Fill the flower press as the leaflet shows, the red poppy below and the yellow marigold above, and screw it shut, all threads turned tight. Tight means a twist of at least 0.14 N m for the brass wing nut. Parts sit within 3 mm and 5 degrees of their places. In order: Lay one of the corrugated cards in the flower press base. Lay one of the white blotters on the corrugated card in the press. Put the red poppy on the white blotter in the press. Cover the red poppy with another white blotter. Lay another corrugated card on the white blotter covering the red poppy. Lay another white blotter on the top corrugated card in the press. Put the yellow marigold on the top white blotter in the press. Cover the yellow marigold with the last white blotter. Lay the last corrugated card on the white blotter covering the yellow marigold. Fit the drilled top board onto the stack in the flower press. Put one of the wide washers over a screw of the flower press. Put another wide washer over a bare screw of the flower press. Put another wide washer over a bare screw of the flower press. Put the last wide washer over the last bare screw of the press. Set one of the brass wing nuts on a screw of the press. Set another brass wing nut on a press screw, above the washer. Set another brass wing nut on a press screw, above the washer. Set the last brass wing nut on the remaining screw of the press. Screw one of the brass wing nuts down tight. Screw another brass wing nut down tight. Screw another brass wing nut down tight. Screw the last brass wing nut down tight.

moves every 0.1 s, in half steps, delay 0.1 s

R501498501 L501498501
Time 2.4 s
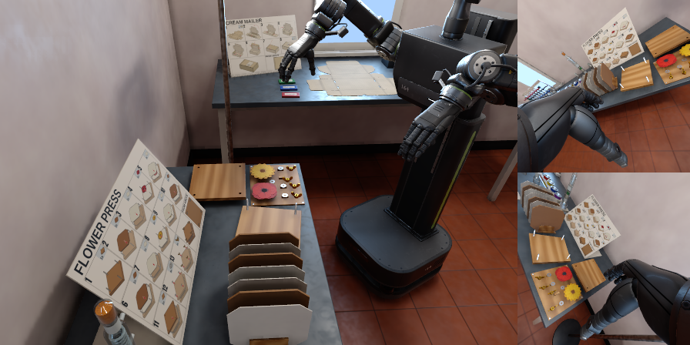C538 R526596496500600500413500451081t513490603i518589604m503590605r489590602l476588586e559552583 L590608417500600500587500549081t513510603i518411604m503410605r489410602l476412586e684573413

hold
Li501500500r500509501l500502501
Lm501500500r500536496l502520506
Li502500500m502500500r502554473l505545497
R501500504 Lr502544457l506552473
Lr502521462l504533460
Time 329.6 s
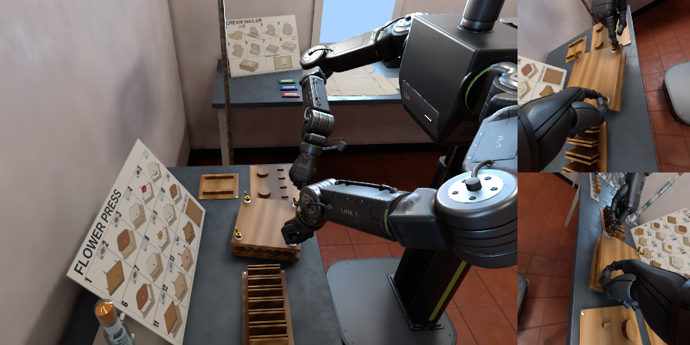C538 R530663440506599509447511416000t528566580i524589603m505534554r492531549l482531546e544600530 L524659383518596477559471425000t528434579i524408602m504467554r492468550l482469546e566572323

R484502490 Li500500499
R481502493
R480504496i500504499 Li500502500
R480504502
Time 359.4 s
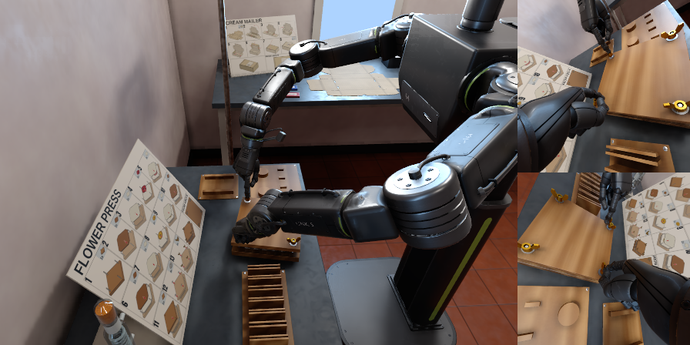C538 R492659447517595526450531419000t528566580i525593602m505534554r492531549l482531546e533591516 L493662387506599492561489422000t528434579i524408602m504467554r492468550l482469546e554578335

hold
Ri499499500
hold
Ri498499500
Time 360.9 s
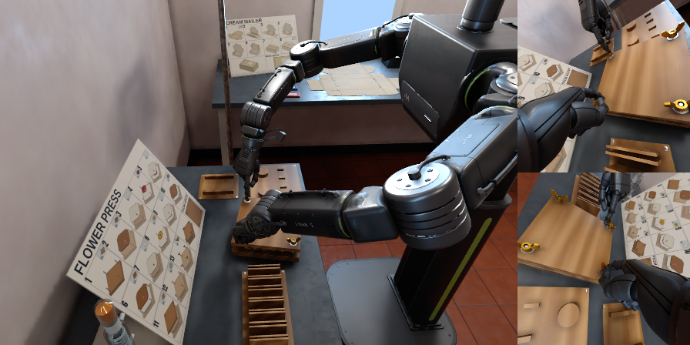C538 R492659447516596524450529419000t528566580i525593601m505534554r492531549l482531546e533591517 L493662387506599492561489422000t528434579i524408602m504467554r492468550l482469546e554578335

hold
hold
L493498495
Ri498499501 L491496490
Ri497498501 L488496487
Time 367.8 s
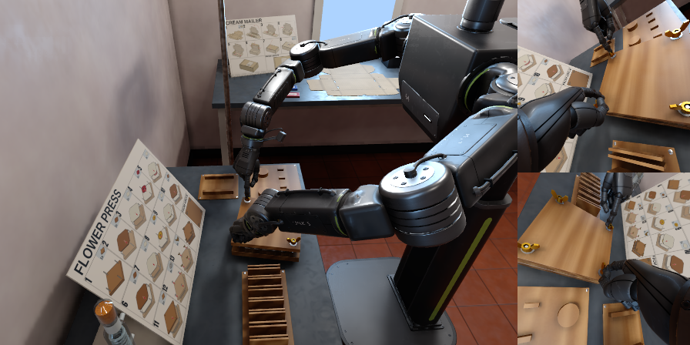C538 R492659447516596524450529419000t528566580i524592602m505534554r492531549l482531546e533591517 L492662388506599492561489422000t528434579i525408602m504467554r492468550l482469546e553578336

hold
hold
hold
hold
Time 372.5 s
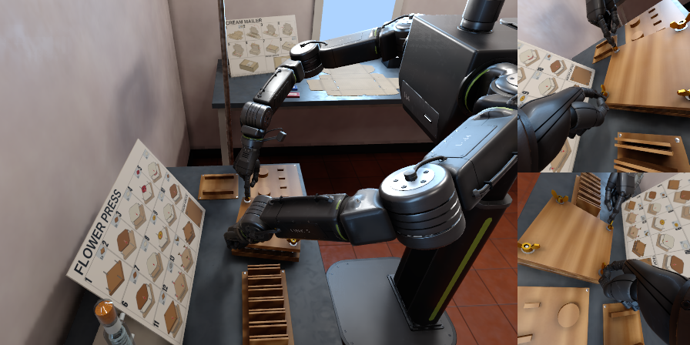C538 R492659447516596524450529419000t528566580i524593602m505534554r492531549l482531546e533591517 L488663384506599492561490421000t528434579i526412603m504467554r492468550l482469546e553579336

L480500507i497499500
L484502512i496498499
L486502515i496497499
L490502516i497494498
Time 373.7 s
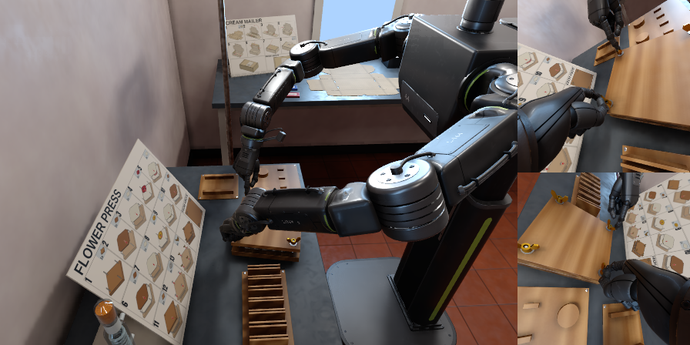C538 R492659447516596524450529419000t528566580i524592602m505534554r492531549l482531546e533591517 L486663390506599492561490422000t528434579i521406601m504467554r492468550l482469546e550580340

Ri498497501 L518502508i502497499
L520502504i503498499
L520502501
L517504495i503500500
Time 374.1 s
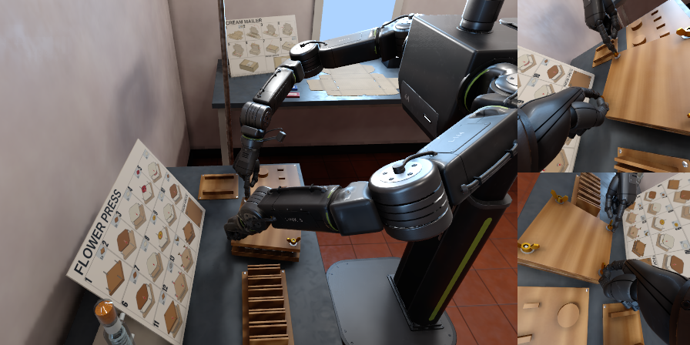C538 R492659447516596524450529419000t528566580i524592602m505534554r492531549l482531546e533591517 L488663391506599492562490422000t528434579i521402600m504467554r492468550l482469546e550579339

L516504494i504502501e506492492
L515504490
L512502487i504504501
L510504484i504505502
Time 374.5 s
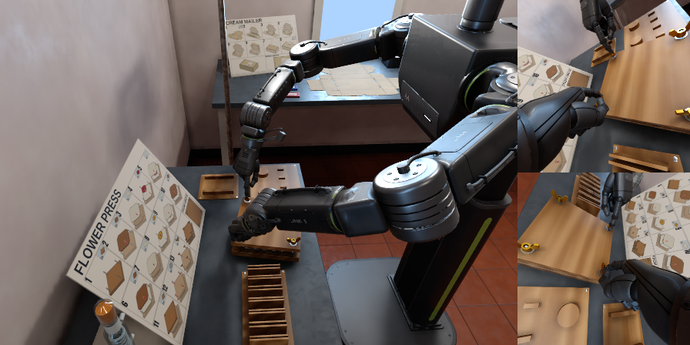C538 R492659447516596524450529419000t528566580i525592602m505534554r492531549l482531546e533591517 L491663390506599492562490422000t528434579i524401599m504467554r492468550l482469546e551578337

L507502483i503505502
L503502482i502506502
Ri497496502 L500500482i500507503
L498502483i499508503
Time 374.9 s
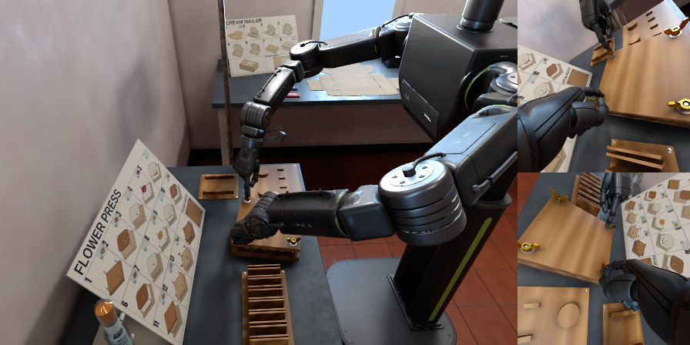C538 R492659447516596524450529419000t528566580i525593602m505534554r492531549l482531546e533591517 L492663387506599492561490422000t528434579i528403600m504467554r492468550l482469546e553578336

L495502486
Li498508503
Li498507503
Li496506502
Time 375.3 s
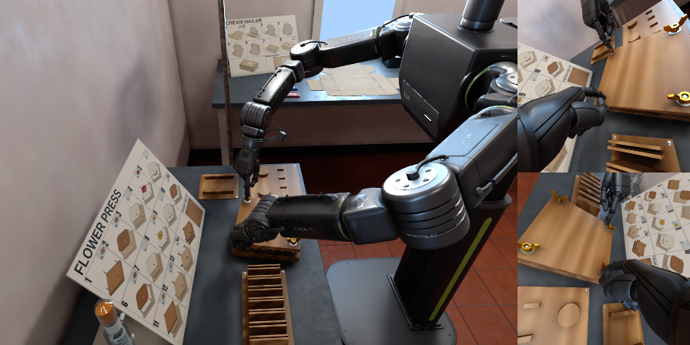C538 R492659447516596524450529419000t528566580i524593602m505534554r492531549l482531546e533591517 L492663385506599492561490421000t528434579i528409602m504467554r492468550l482469546e554578335

Li496503501
Li498501500
Li497501500
Li497500500
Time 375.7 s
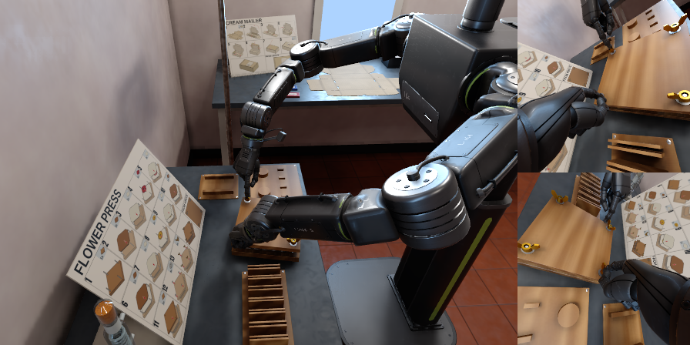C538 R492659447516596524450529419000t528566580i524592602m505534554r492531549l482531546e533591517 L492663385506599492561490421000t528434579i525414604m504467554r492468550l482469546e554578335

Li497499500
Li497497500
Li498497499
Li498496499
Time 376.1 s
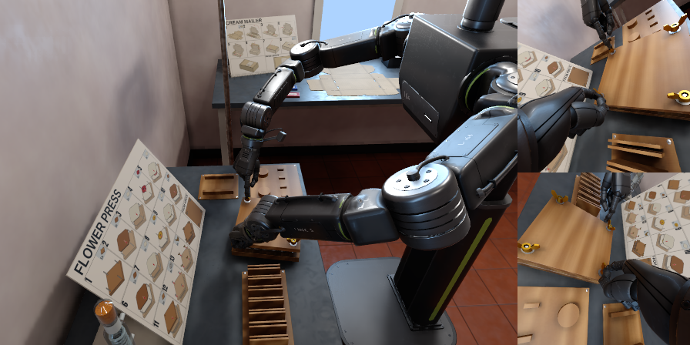C538 R492659447516596524450529419000t528566580i524592602m505534554r492531549l482531546e533591517 L492663385506599492561490421000t528434579i523414604m504467554r492468550l482469546e554578335

Li499495499
Li499494498
Ri498496501 Li500491497
L493500498
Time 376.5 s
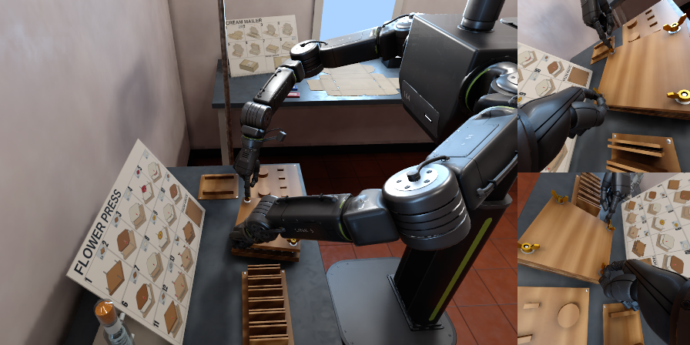C538 R492659447516596524450529419000t528566580i524592602m505534554r492531549l482531546e533591517 L492663385506599492561490421000t528434579i523413604m504467554r492468550l482469546e554578335

L490500495i500492497
L489500494i500494497
Ri498495502 L488500495i500495498
hold
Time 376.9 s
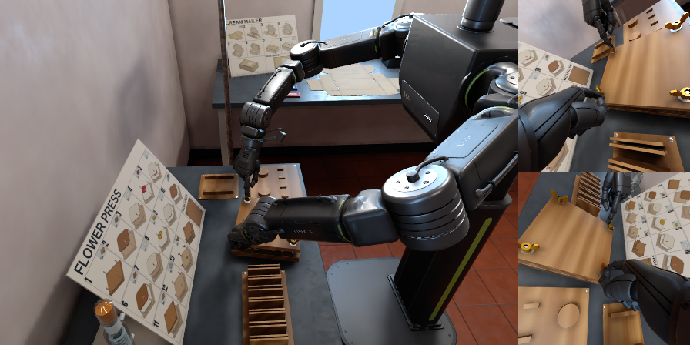C538 R492659447516596524450529419000t528566580i524592602m505534554r492531549l482531546e533591517 L491664384506599492561490421000t528434579i524407602m504467554r492468550l482469546e554579335

hold
L494500500
Li499497498
Li498497498
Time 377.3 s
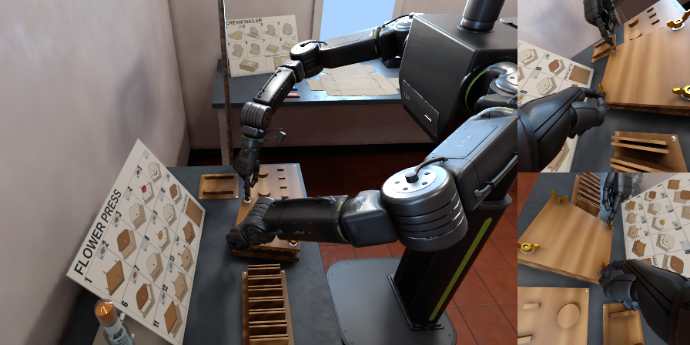C538 R492659447516596524450529419000t528566580i524592602m505534554r492531549l482531546e533591517 L490664383506599492561490421000t528434579i525406602m504467554r492468550l482469546e554579335

hold
Li498497499
hold
Li498498499
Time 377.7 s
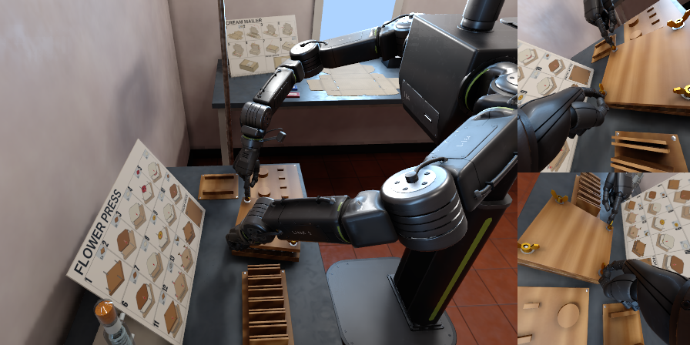C538 R492659447516596524450529419000t528566580i524592602m505534554r492531549l482531546e533591517 L490664383506599492561490421000t528434579i525406601m504467554r492468550l482469546e554579335

Li497498499
hold
Li497498500
Li497499500
Ri498495503
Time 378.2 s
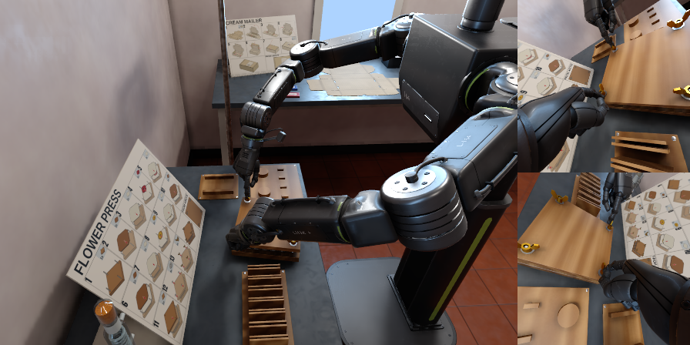C538 R492659447516596524450529419000t528566580i524592602m505534554r492531549l482531546e533591517 L490664383506599492561490421000t528434579i525406601m504467554r492468550l482469546e554579335

hold
L500500500
Ri498496502 L501500501i497499500
L503498500
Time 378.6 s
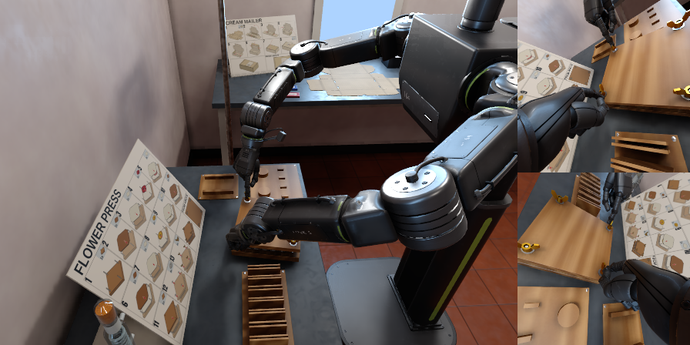C538 R492659447516596524450529419000t528566580i524592603m505534554r492531549l482531546e533591517 L490664384506599492561490421000t528434579i524407602m504467554r492468550l482469546e554579335

L501488501i498500500
L500478503
Ri497496501 L494472508i500499500
L489470515i501499500
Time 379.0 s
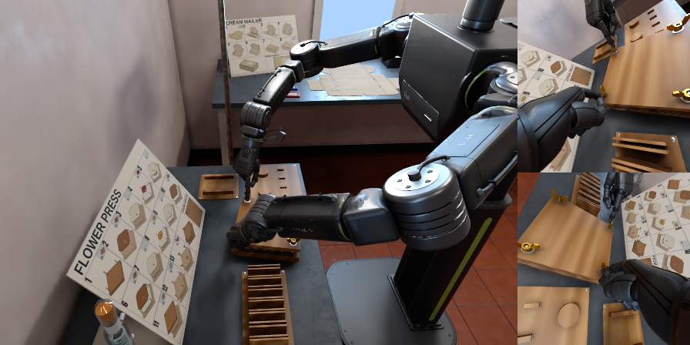C538 R492659447516596524450529419000t528566580i524592603m505534554r492531549l482531546e533591517 L490661384506599492561490421000t528434579i522408602m504467554r492468550l482469546e554578335

Ri498496500 L479478524
Ri498497500 L471492531i501500499
Ri498497500 L473510530i501501500
Ri498496500 L480524523e478514530
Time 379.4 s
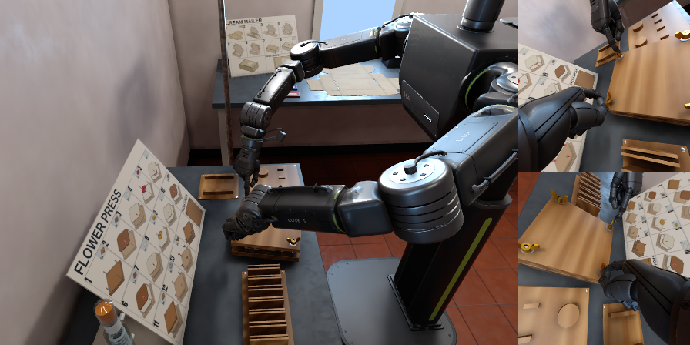C538 R492659447516596524450529419000t528566580i524592602m505534554r492531549l482531546e533591517 L487658387506599492561490422000t528434579i523407602m504467554r492468550l482469546e552577336

Ri497495501 L489530515i501500500
Ri497495501 L495528507
L498520504
hold
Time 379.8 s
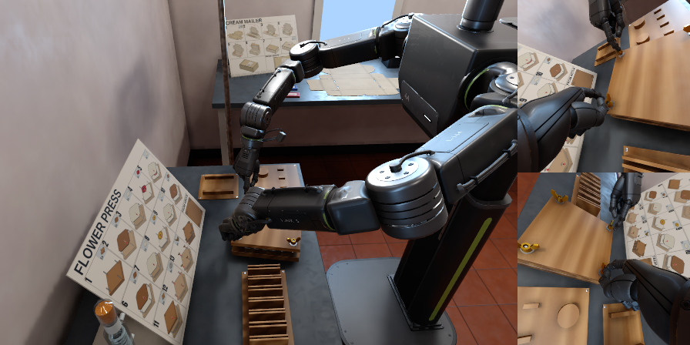C538 R492659447516596525450529419000t528566580i524592600m505534554r492531549l482531546e533591517 L485663389507599492561490422000t528434579i524408602m504467554r492468550l482469546e549579340

Ri498495503 L499504501
Ri498496502
Ri498495503
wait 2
Ri498493503 L504498504
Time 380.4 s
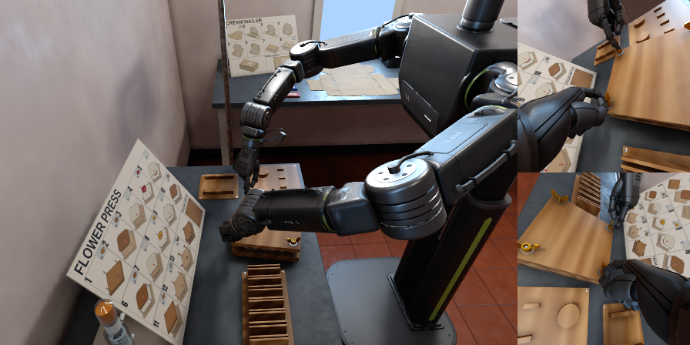C538 R492659447516596525450529419000t528566580i524592601m505534554r492531549l482531546e533591517 L485663390506599492561490422000t528434579i524407602m504467554r492468550l482469546e549580341

Ri498494503 L509498508
L512498508
Ri497494503 L514498507
L515500505
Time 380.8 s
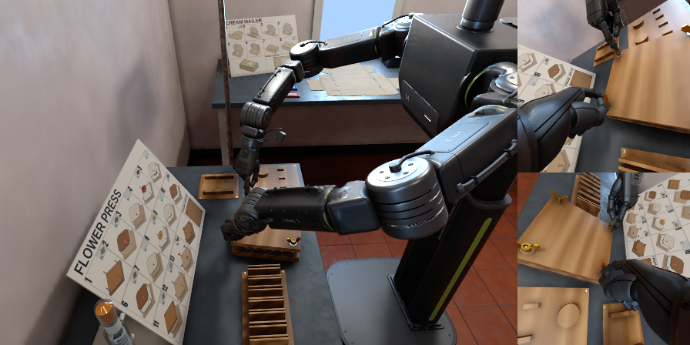C538 R492659447516596524450529419000t528566580i524592602m505534554r492531549l482531546e533591517 L486663390506599492561490422000t528434579i524407602m504467554r492468550l482469546e549579340

Ri498495503 L515502502
L516502500
Ri498496502 L517502498i501502501
L516504497i502502501
